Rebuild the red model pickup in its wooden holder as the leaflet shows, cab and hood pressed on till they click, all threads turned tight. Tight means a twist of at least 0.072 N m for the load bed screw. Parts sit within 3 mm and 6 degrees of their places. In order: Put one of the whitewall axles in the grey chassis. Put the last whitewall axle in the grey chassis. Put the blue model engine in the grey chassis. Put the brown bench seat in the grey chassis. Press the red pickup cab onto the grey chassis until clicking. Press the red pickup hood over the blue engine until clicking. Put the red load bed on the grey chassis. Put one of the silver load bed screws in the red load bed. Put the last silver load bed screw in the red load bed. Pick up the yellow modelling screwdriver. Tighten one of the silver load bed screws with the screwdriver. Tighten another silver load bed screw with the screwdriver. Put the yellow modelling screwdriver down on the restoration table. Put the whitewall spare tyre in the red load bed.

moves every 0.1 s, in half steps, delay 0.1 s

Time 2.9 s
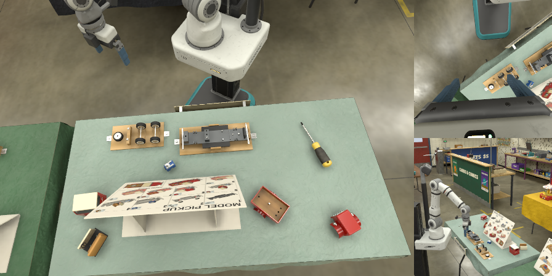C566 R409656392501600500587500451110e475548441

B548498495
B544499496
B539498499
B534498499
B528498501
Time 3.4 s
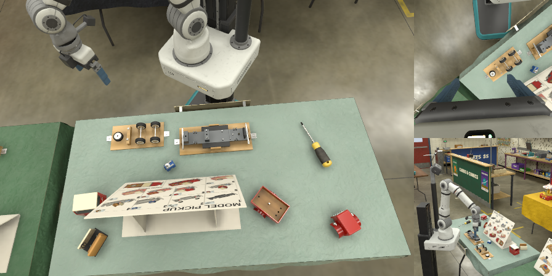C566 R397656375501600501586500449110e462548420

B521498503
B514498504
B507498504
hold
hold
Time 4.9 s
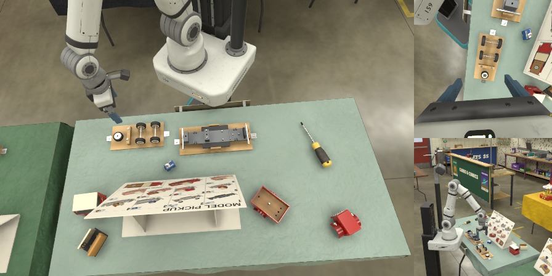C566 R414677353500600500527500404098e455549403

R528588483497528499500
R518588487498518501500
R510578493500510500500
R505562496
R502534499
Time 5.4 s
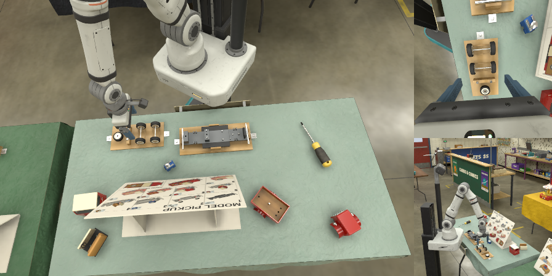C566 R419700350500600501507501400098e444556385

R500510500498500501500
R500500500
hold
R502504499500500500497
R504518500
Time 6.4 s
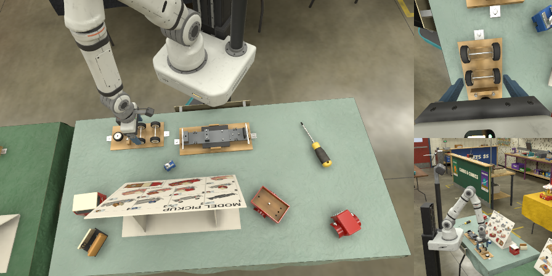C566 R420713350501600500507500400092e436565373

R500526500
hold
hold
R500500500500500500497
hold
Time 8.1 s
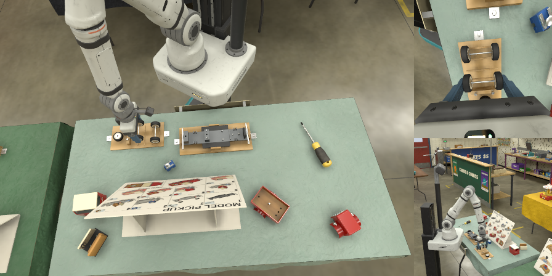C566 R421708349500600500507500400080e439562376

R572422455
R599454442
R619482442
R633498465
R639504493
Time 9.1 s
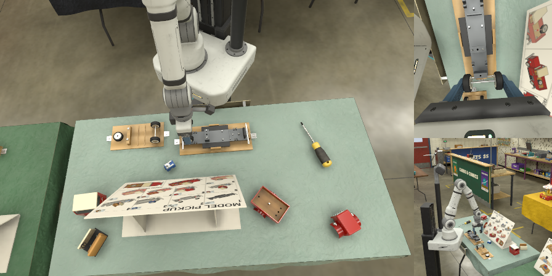C566 R473697342499600500507500400080e471554382

R513562505
R504536505
R501512502499500498500
hold
hold
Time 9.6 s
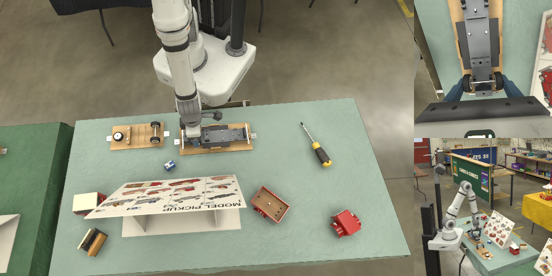C566 R477709343500600500507500400080e474561369

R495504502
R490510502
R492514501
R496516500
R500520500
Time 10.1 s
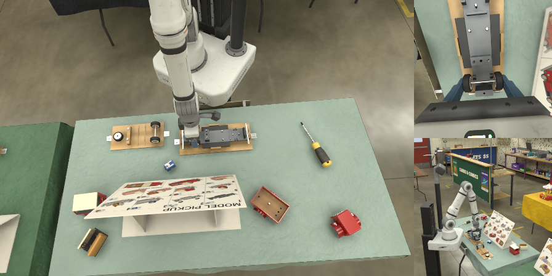C566 R476711344500600500507500400080e474562367

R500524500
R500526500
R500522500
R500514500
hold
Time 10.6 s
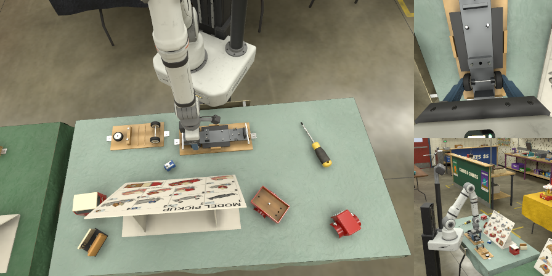C566 R476717344500600500507500400080e474566360

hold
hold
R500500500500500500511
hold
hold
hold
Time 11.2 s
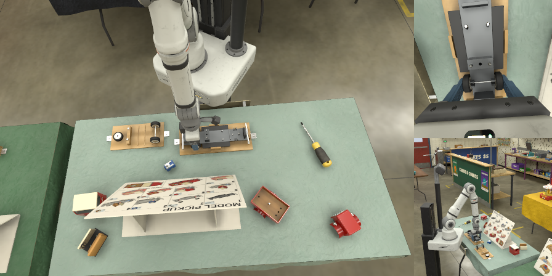C566 R476718344500600500507500400084e474567359

R501494502
R501472502
R497444499
R484418494
R466408487
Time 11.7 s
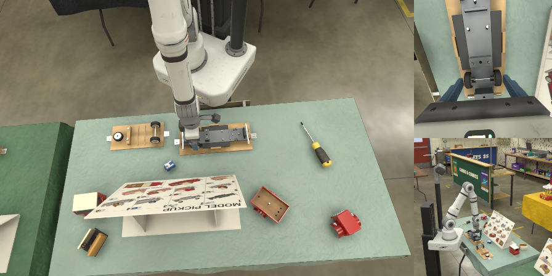C566 R476712344500600500507500400091e474563366

R429430468
R394462460501500502507
R372486483
R369498521
R386510560
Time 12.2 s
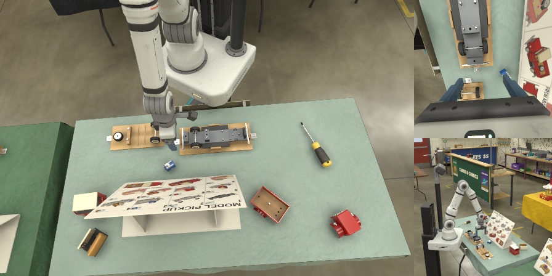C566 R459698337500600500507500400091e462555380

R408524574
R443542554
R473550527
R491536510
hold
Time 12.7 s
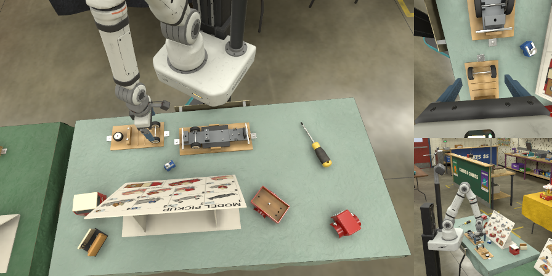C566 R436705350500600500507500400098e449558379

hold
hold
R499526498500500500497
R500550500
R499560498
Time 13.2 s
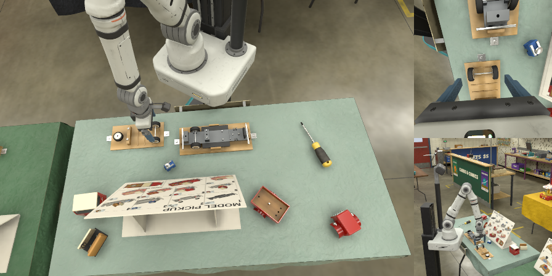C566 R435708351500600500507500400098e447560375

R500554500
R501532502500500500497
hold
R500500500500500500497
hold
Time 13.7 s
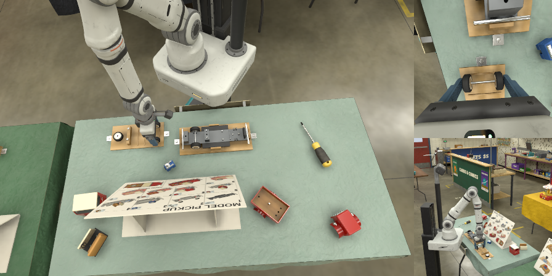C566 R435719351500600500507500400092e442568365

R500500500500500500497
hold
R500498500500500500497
hold
R500500500500500500497
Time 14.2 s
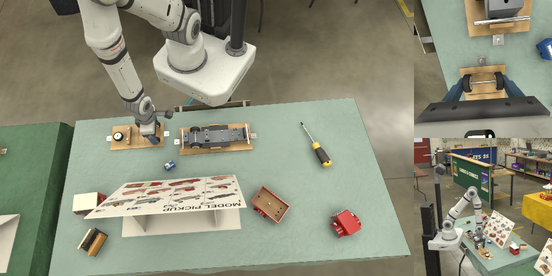C566 R435719351500600500507500400083e442568365

hold
R500500500500500500497
hold
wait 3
R500476500
R502450499
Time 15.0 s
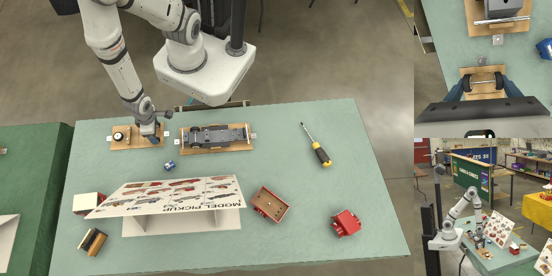C566 R435719351500600500507500400081e442568365

R512422497
R523408492
R546408481
R570422471
R596450459
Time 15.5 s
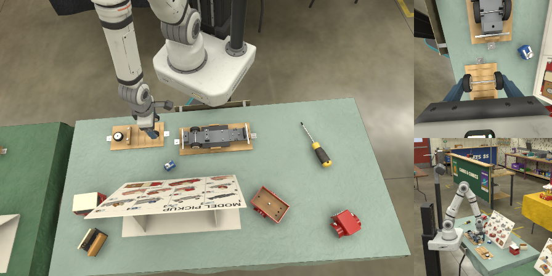C566 R440699349500600500507500400081e454555383

R613474454
R625490457
R630498468
R632502482
R633502498
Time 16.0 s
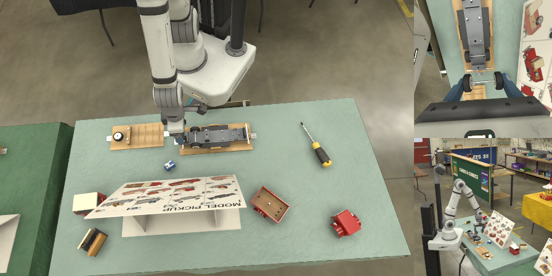C566 R466692339499600500507500400081e469553386

R634502515498500496500
R630504527
R623516535
R611532533501500497500
R584552526
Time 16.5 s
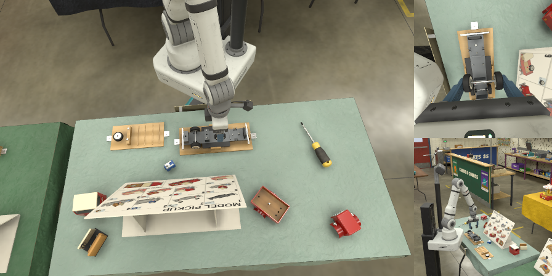C566 R500692342499600499507499400081e484554386

R553568516
R527568507
R512558503
R503532501
hold
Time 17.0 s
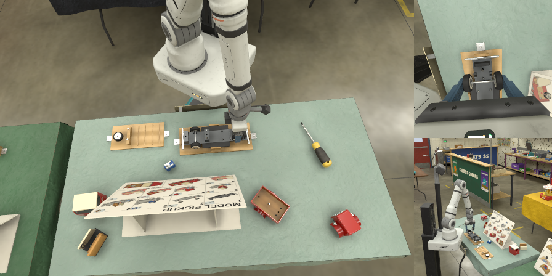C566 R516708347500600500507500400081e497562375

hold
hold
R500512500
R499524498
R499530498
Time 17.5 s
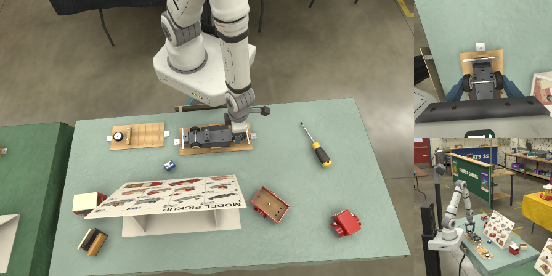C566 R516710347500600500507500400081e498563373

R500528500
R500526500
R500522500
R500512500
R500504500
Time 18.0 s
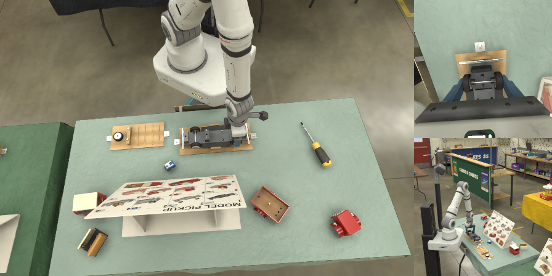C566 R516717346500600500507500400081e502568367

hold
hold
R500500500500500500510
hold
hold
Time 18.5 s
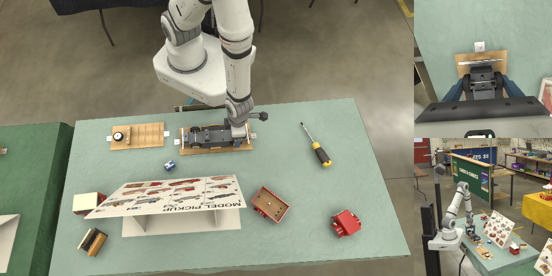C566 R516718346500600500507500400088e502569367

hold
R498486501
R500462500
R495434498500498500500
R484412494500496500500
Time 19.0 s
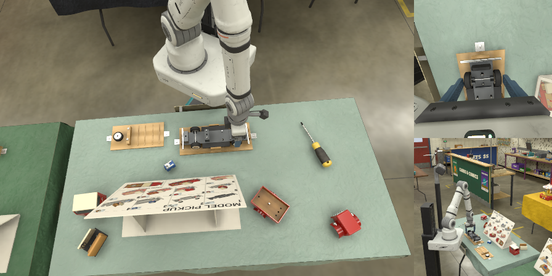C566 R516713346500600500507500400091e501566370

R453416479500490500500
R417442461500480500500
R390472446501474502500
R379490440501470502500
R375498440501468502460
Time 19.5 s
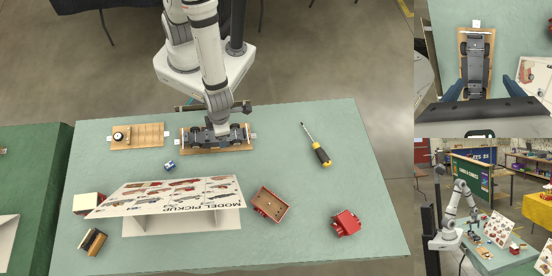C566 R497697337501600500522500403091e484556380

R373502441499468503460
R374502438499470503460
R375502440499470503460
R383514445499472503468
R403536454499476503500
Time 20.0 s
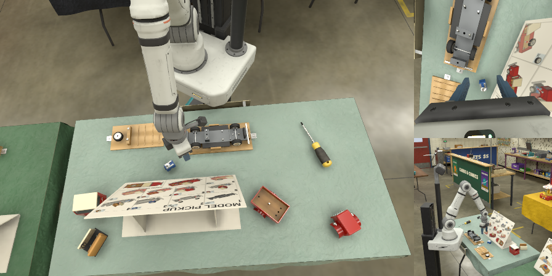C566 R465697322501600500548500412058e468559372

R433554467501482502500
R463560481501490502500
R486546493
R497522499
R500504500498500501500
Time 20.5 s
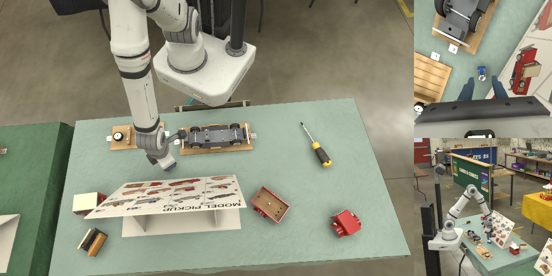C566 R452709316500600501557501418040e459567359

hold
hold
R496524500500500500496
R492546501500502500500
R494556501
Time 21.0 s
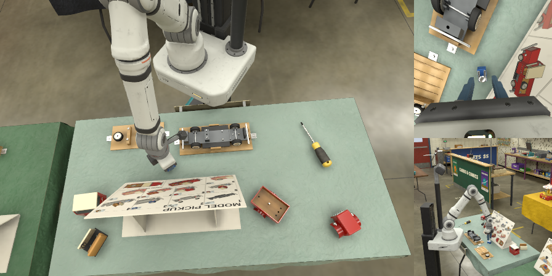C566 R452712316500600500557500418040e459569358

R498550501
R501532502
R500512500500500500496
R500500500
R500498500500500500496
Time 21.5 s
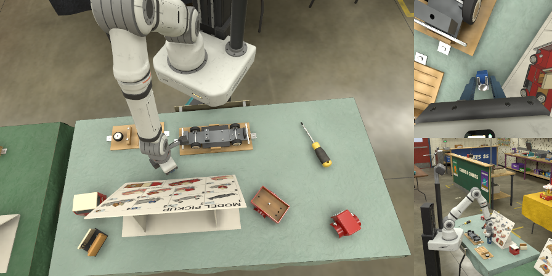C566 R451721316500600500557500418033e457576350

hold
R500500500500500500496
hold
R501500502500500500496
hold
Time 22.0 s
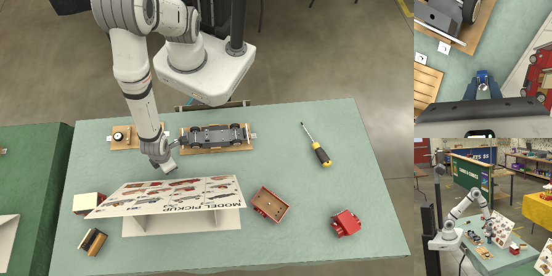C566 R451721316500600500557500418025e457576350

hold
hold
R500474500500498500496
R503448501500496500500
R514422507500484500500
R528412514500470500500
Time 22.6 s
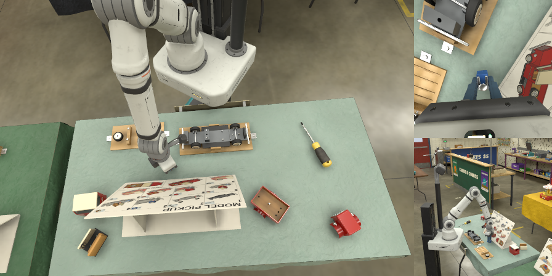C566 R451718316500600500557500418023e458572354

R547418521500448500500
R561434530500430500500
R569458533500420500500
R573476535500416500500
R573490535502416499500
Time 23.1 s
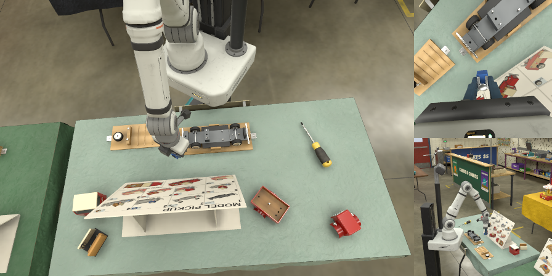C566 R464698322500600500590500457023e466559371

R572496534502416499500
R572500534500416500500
R573500535500416500500
R572500534500416500500
R572500534500418500500
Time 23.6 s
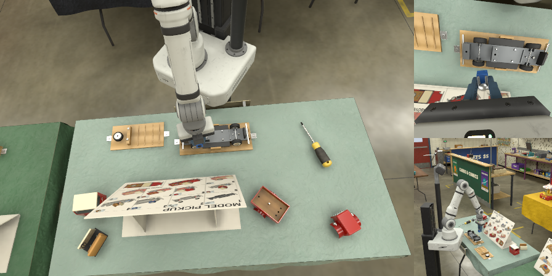C566 R483696331500600500595500532023e476556377

R572500534500418500500
R573498535502416499500
R573498535502416499500
R572502534500416500500
R569512533499420498500
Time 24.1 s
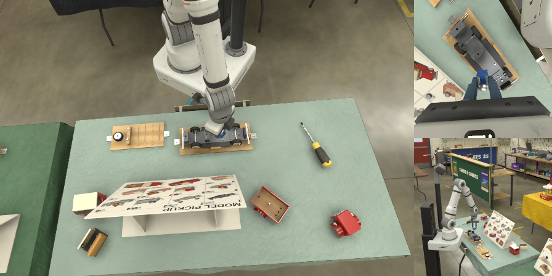C566 R502696340499600500545500589023e485556382

R563524529502428499500
R543536518502450499500
R521542508500476500500
R505530502499492498500
hold
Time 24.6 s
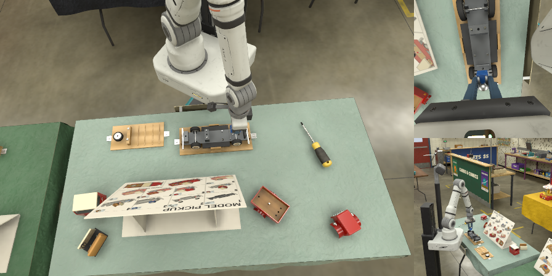C566 R516703346499600500494500600023e495559379

R498500501
R500498500500502500500
R500500500
R500502500
R503512501
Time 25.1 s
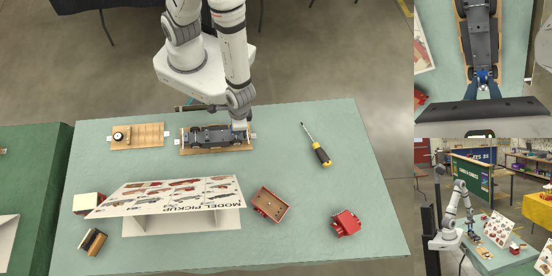C566 R516705346500600500493500600023e496560378

R504522500
R504526498
R502524499
R500522500
R501520502
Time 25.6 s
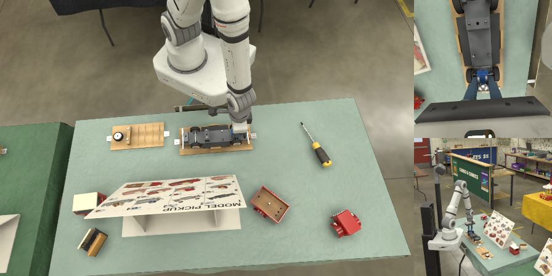C566 R516709346500600500493500600023e499563373

R500518500
R500514500
R500508500
hold
hold
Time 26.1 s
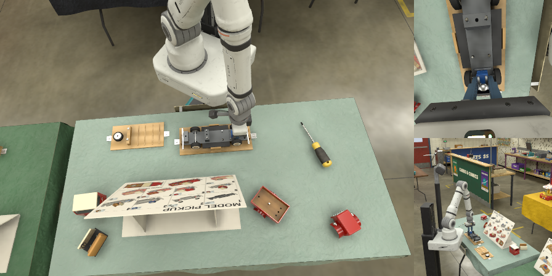C566 R516714346500600500493500600023e501566370

R500506500500502500510
R500506500500502500505
hold
hold
R501492502
R501466502
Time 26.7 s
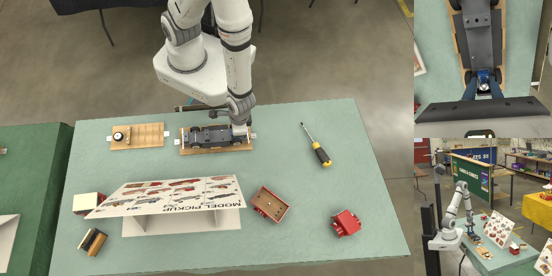C566 R516714346500600501494499600028e501566370

R498432501
R492404501
R484394498500500500540
R472394497500502500540
R456398495500504500540
